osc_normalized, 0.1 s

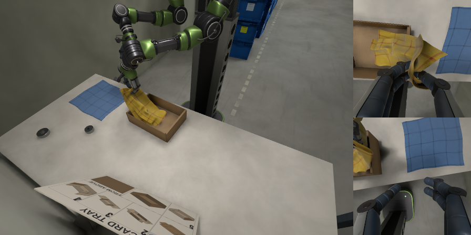R 410 -280 201, 34 0 -94, 0 -100 0, 48, tips 0 -33 146, 12 33 147, -12 32 147. L 553 -123 154, 0 0 -100, 1 -100 0, 0, tips 0 7 146, 12 -5 147, -12 -4 148. Base. Camera 966 440 693, -54 -38 -76, -56 83 -2

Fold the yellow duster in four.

[0.000, 0.000, 0.000, 0.000, 0.000, 0.000, 0.23, 0.000, 0.000, 0.000, 0.000, 0.000, 0.000, 0.000, 0.000, 0.000, 0.001, -0.029, 0.006, 0.000, 0.000, 0.000, 1.00, 0.000, 0.000, 0.000, 0.000, 0.000, 0.000, 0.000, 0.000, 0.000, 0.000, 0.000, 0.000]
